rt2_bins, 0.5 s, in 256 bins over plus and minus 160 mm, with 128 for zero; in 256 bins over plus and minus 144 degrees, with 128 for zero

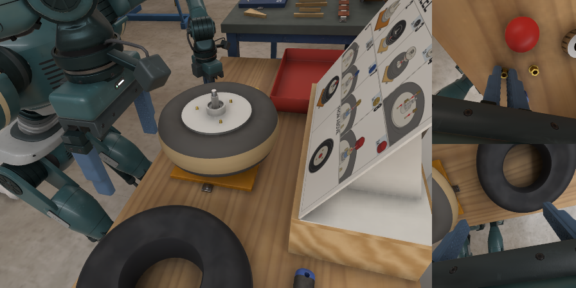R 457 -297 266, 1 -1 -100, 0 -100 1, 110. L 364 247 16, 0 0 -100, 75 -66 0, 10. Base. Camera 685 -542 529, -29 70 -65, 95 30 -10

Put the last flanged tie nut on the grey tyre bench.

0 128 128 128 128 128 128 0 128 128 128 128 128 128 196 128 128 128
